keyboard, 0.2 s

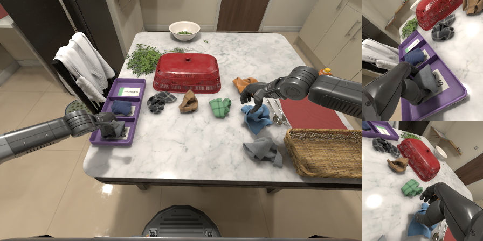R 273 483 435, 0 100 0, -34 0 94, 40, tips 15 20 124, 21 74 125, 4 74 125, -12 75 122, -28 77 109. L -306 608 400, 0 100 0, -3 0 -100, 15, tips 15 -34 124, 21 -64 126, 4 -64 125, -12 -59 122, -28 -61 109. Base. Head 0 52. Camera 644, 0 80 60, 100 0 0

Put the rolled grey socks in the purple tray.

L> f5 w1 x1
